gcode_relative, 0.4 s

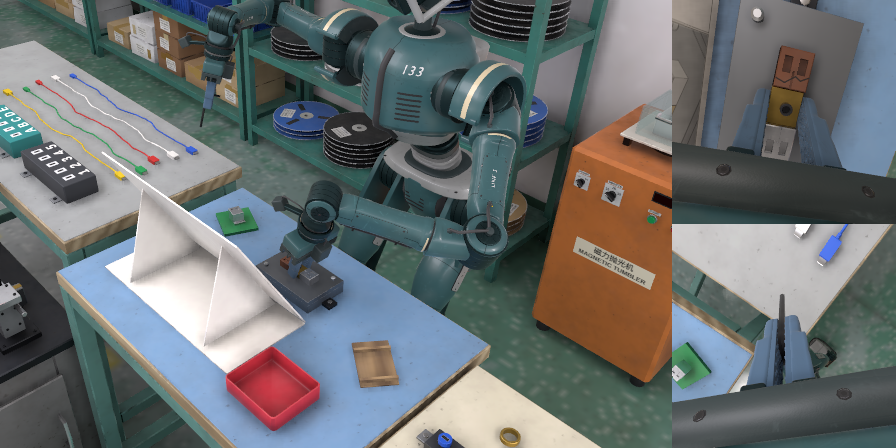R 319 -424 177, 24 -9 -97, -67 -73 -10, 5. L 470 99 45, 0 -33 -94, -100 -3 1, 26. Base. Camera 1211 961 956, -57 -59 -58, -73 69 2

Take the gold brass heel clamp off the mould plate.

T1 G91 G1 X0.0 Y0.0 Z0.0 A0.0 B0.0 C0.0 S0.0
T2 G91 G1 X-1.4 Y-0.3 Z16.2 A0.0 B0.0 C0.0 S0.0
